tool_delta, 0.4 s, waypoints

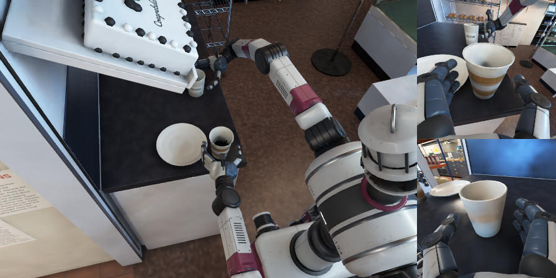R -8 897 924, -70 22 -69, -70 0 71, 106, tips 0 -64 145, 23 61 147, 0 61 147, -23 61 147. L 75 879 551, -2 22 97, 100 -2 3, 104, tips 0 61 145, 23 -61 147, 0 -61 147, -23 -60 147. Camera 952, 3 83 56, 100 -3 0

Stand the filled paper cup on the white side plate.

R509451447500500500502t500499500i500501500m500501500r500501500 L512498420501500499504t500503500i500499500m500499500r500499500
